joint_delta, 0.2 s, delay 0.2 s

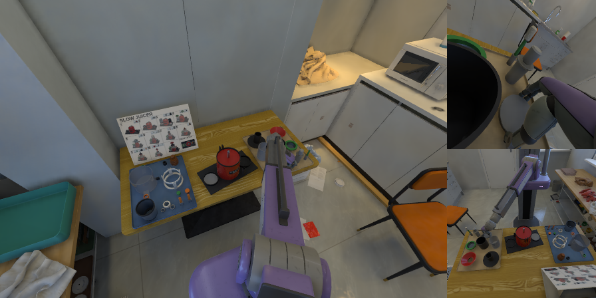R joints 34 69 215 -38 -75 106, 536 -458 746, 1 0 -100, -61 -79 0, 73, tips 15 1 122, 24 88 123, 6 89 123, -8 30 72, -17 30 63. Torso joints 694. Base. Head -20 49. Camera 29 143 1672, 62 -23 -75, -35 -94 0

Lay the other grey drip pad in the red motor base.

R498526487503484477485t501513500i500491501m500495500r500498494l500500496 B500500500
